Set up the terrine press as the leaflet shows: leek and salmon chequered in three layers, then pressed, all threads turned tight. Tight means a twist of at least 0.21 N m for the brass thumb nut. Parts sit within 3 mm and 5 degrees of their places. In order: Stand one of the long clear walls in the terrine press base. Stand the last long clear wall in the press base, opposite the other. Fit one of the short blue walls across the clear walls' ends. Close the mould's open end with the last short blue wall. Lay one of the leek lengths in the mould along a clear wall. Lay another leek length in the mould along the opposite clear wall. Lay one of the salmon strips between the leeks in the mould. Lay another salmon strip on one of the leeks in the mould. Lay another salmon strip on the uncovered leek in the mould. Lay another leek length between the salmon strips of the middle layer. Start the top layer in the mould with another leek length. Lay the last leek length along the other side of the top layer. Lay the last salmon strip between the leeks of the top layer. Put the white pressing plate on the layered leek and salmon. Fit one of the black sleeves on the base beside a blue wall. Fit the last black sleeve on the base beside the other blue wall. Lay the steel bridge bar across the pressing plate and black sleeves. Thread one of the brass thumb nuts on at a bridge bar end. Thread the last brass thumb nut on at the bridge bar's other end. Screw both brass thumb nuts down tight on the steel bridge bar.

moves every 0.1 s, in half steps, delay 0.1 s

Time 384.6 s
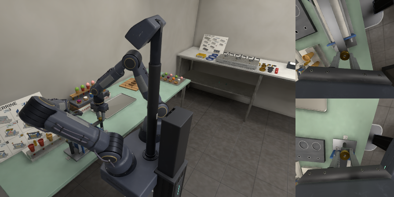C530 R427689504500600500592500460030e483578490 L391688454499600500550501413029e407592386

R494498500501504504516 L508498503501500498517
hold
hold
L506498502500500500500
hold
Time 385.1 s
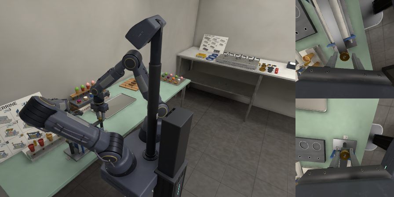C530 R426689504499600500591501459045e483578490 L392688454500600500549500413046e407592387

R502498501
R504490501 L503492499
R504480501 L503480499
R503460499 L502458501
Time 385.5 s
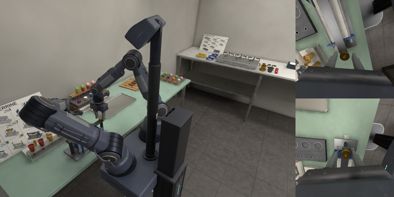C530 R425687504498600500591501458046e484577489 L392686454500600500550500413046e408592386

R503434499 L502434501
R504418501 L504418499
R504414501 L504412499
R502428501 L502426501
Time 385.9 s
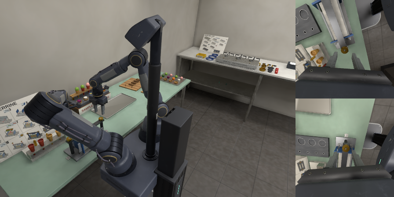C530 R426671504498600500591502458046e493573490 L392670454500600501550501413046e417585384

R502452501 L502452501
R502474501 L502474501
R502488501
hold
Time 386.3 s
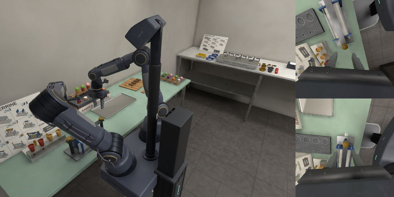C530 R425664504498600500591502458046e497572490 L392663454500600500550501413046e420584383

hold
hold
hold
hold
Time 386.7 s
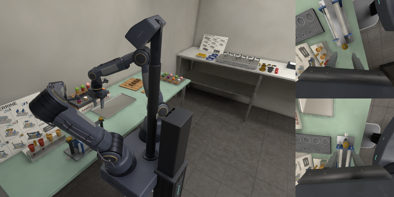C530 R426664504498600500591501458046e496572490 L392663454500600500550500413046e420584383

hold
hold
hold
hold
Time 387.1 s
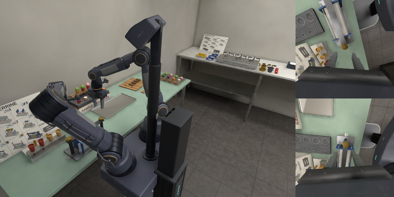C530 R426664504498600500591501458046e496572490 L392663454500600500550500413046e420584383

done
